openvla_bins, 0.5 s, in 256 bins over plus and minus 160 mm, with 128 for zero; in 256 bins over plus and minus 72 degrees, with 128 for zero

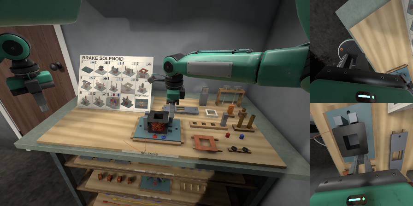R 73 43 608, 0 86 50, 13 -50 86, 17. L -401 16 510, 0 86 51, 75 -34 56, 0. Base. Camera 448, 0 -86 -50

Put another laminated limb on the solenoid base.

128 133 131 128 128 128 1 128 128 128 128 128 128 0 128 128 128
